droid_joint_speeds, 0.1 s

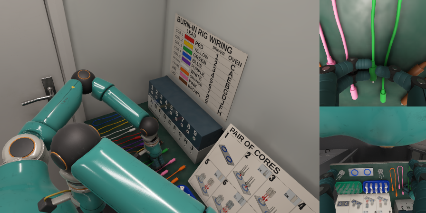R joints 155 56 -55 124 146 -98 26, 197 -63 326, 0 0 -100, 0 100 0, 126, tips 0 -75 146, 12 74 147, -12 74 147. L joints 118 72 -96 112 88 -66 -21, 515 195 0, 14 -3 -99, -4 100 -3, 5, tips 0 12 128, 12 -9 129, -12 -10 130. Torso joints 368. Base. Camera 169 -317 840, 43 63 -64, 85 -52 6

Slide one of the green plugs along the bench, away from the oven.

[-0.01, 0.00, 0.00, 0.00, -0.01, 0.00, -0.01, 0.00, 0.000, 0.000, 0.000, 0.000, 0.000, 0.000, 0.000, 0.000, 0.000, -0.02, 0.21, 0.02, 0.58, -0.17, -0.03, 0.26, 1.00, 0.000, 0.000, 0.000, 0.000, 0.000, 0.000, 0.000, 0.000, 0.000, 0.000, 0.000, 0.000, 0.00]
